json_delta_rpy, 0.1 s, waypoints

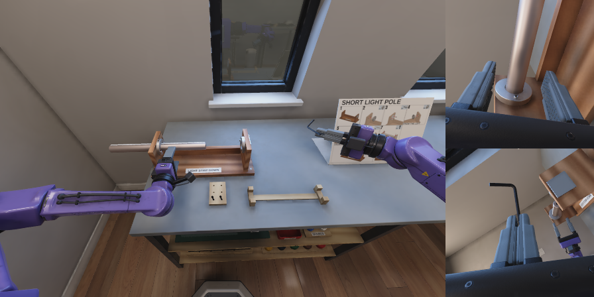R 548 -324 262, 60 78 -15, -37 10 -92, 3. L 553 193 137, 98 4 -17, -17 -1 -99, 60. Base. Head 0 45. Camera 132 0 603, 71 0 -71, 0 -100 0

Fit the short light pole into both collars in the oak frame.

{"right": {"position": {"x": -0.2, "y": -0.2, "z": 0.1}, "rotation": {"roll": -0.4, "pitch": -0.2, "yaw": 0.1}, "grip": 0.00}, "left": {"position": {"x": 4.0, "y": 0.0, "z": 0.0}, "rotation": {"roll": 0.1, "pitch": 0.4, "yaw": 0.0}}, "base": {"forward": 0.1, "left": 0.0, "turn_left": -0.1}, "head": {"pan": -0.3, "tilt": 0.1}}
